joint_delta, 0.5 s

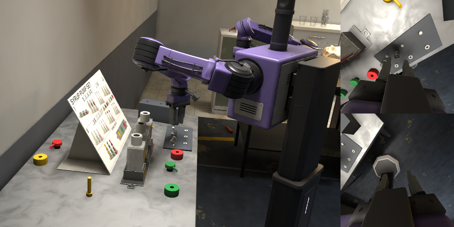R joints 81 80 119 137 -27 -132 108, 339 -269 263, 0 0 -100, -2 -100 0, 52. L joints 106 36 60 119 -65 -78 90, 402 99 93, 0 0 -100, -19 -98 0, 34. Torso joints 762. Base. Camera -546 1337 705, 58 -73 -35, -76 -64 8

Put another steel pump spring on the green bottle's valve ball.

R500500500500501500500500 L443482478472427542498500 B500500500
